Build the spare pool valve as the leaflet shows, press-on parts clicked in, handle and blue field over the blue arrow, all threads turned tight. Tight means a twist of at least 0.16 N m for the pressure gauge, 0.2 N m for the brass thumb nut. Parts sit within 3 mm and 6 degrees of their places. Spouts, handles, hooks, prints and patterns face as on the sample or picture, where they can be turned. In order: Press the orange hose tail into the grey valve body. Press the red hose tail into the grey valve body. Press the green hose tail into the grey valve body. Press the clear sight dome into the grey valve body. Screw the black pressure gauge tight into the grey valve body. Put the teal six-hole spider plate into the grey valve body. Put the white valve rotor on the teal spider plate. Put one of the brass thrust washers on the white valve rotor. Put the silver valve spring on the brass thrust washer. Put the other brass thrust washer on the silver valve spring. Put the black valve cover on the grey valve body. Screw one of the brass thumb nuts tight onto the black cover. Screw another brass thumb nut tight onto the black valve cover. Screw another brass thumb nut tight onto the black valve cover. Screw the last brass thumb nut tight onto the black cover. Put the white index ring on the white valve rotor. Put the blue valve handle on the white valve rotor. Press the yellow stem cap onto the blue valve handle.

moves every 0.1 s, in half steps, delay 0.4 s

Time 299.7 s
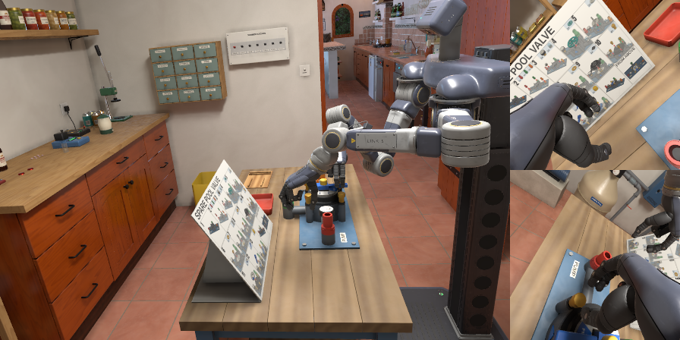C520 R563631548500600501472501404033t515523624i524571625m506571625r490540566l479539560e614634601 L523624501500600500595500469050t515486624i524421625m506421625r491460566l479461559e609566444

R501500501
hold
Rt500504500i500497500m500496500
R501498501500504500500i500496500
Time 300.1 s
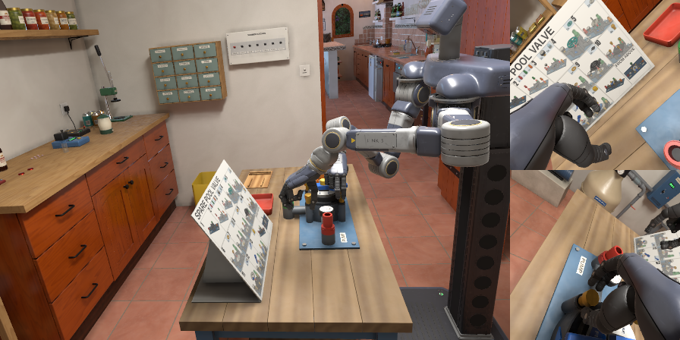C520 R563638548500600500472500404033t515523624i524571625m506571625r490540566l479539560e617637602 L523624502500600500595500469050t515486624i524421625m506421625r491460566l479461559e609566444

R501498501500506500500t500504500m500496500
R503498503500506500500t500504500i500496500m500496500
R503498503500506500500t500499500i500496500m500496500
R501498501500508500500i500496500m500496500
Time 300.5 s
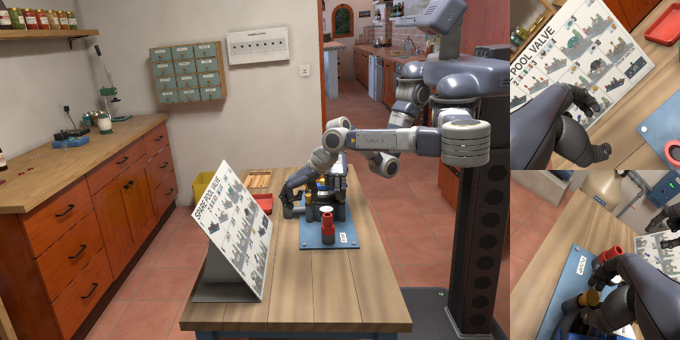C520 R562638548500600500472500404030t515525624i524570625m506569625r490540566l479539560e617637602 L523624502500600500595500469050t515486624i524421625m506421625r491460566l479461559e609566444

R503498500500512500500i500496500m500495500
R501498501500526500500i500498500m500501500
R503500503500542500500t501512498i499496499m500495498r500500499l500500499
R503500503500564500500t502522494i498491497m500491496r500500497l500500497
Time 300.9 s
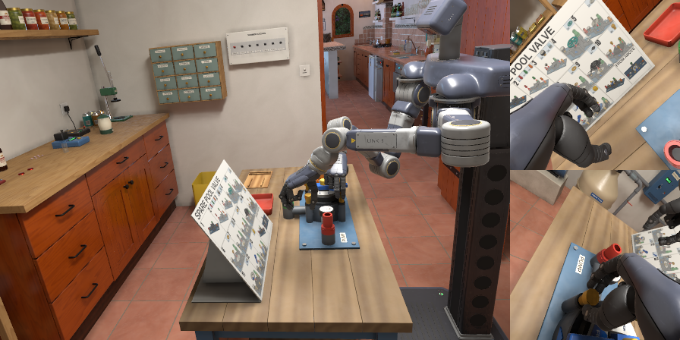C520 R562638548500600500467500406023t515526624i524565625m506564625r490540566l479539560e618637602 L523624502500600500595500469050t515486624i524421625m506421625r491460566l479461559e609566444

R503500503500582500500t502520494l501500497
R501498501501592501500t504521493i498490496m499489495r500500497
R501498501501594501500t507523492i498489496m499487494r500500497l501501498
R501498501500594500500t510526490i498487495m499485493l500500498
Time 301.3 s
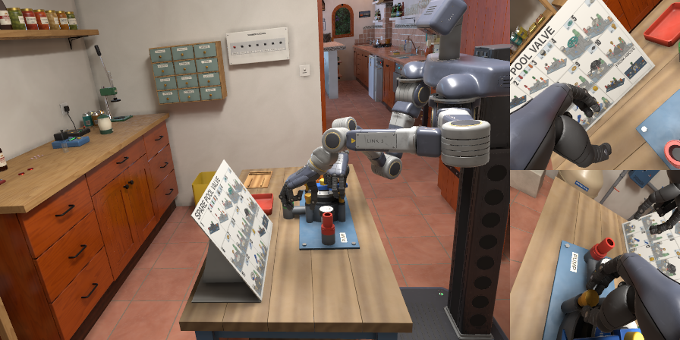C520 R562638548501600500444500417020t514528624i524563625m506563625r490540565l479539559e622639602 L523624502500600500595500469050t515486624i524421625m506421625r491460566l479461559e609566444

R503498500500590500500t513529488i497486494m500486493r500500497l500500498
R504496498500574500500t515528489r500500497l500500498
R505496497500554500500t517527489i497485494l500501498
R504496496500528500500t518526490m499488494r500501497l500501498
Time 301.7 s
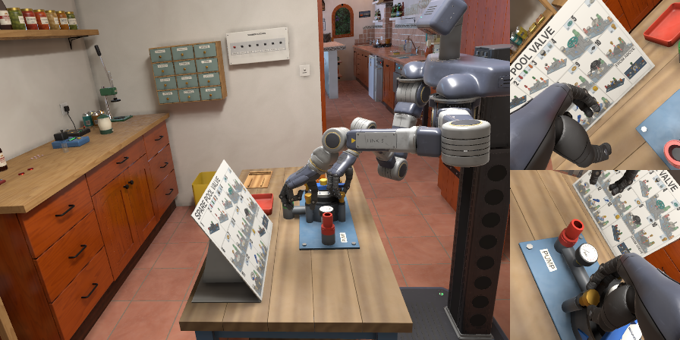C520 R562638548500600500404500471016t507531623i524562625m506561624r490540562l479540556e625639598 L523624502500600500595500469050t515486624i524421625m506421625r491460566l479461559e609566444

hold
R503496494500502500500t520525489i497484494r499501498l500501498
hold
Rt522526489r499501499l500501499
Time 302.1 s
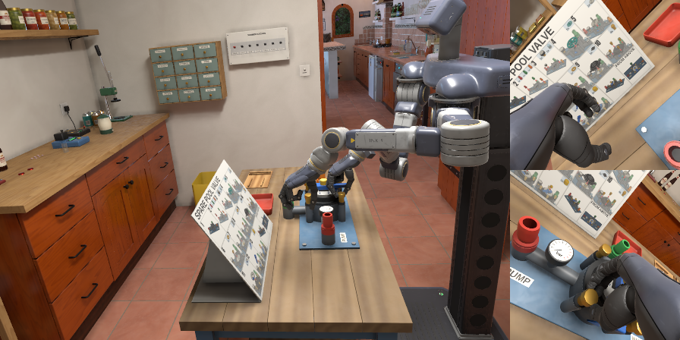C520 R562638549500600500402500520012t505534622i524562624m507560624r491540559l479540553e624637593 L523624502500600500595500469050t515486624i524421625m506421625r491460566l479461559e609566444

Rt517520494i497487496m499491496
R504494493t506507499i499496499m500497499
R504490493t500499500i500501500m500501500r500499501l500499500
R503472494500498500500t500498500i500502500m500502500
